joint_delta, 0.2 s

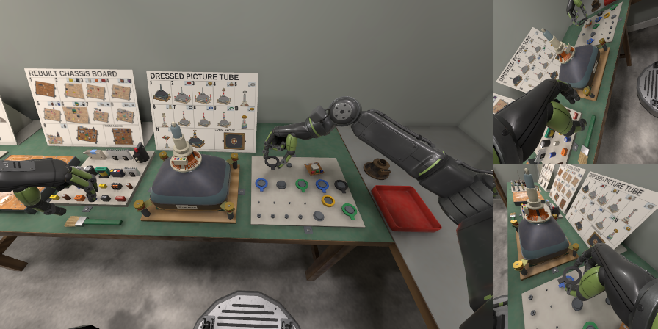R joints 70 40 -65 92 101 -62 8, 491 -63 131, -35 35 -87, 71 71 1, 23, tips 15 19 124, 15 72 126, 6 43 64, -10 41 57, -21 40 52. L joints 94 109 -82 123 114 -68 -33, 305 389 169, 1 1 -100, -70 71 0, 41, tips 15 -19 124, 24 -75 125, 7 -75 125, -10 -40 66, -22 -40 59. Torso joints 305. Base. Head 2 47. Camera 100 4 525, 68 2 -73, 3 -100 0

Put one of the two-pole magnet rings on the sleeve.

R546455500505484483572485t501511498i501488498m500501499r500500500l500500500 Lt500500500i500500500m500500500r500500500l500500500 B500500500
